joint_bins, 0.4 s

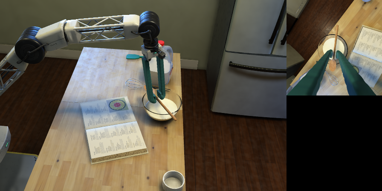R joints -5 40 43 4 90 -119, 1099 123 116, 13 9 -99, -81 -56 -16, 21. Torso joints 171. Camera 1120 -1105 1128, -6 77 -64, 99 10 3

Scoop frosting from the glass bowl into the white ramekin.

129 129 129 128 126 127 28 128
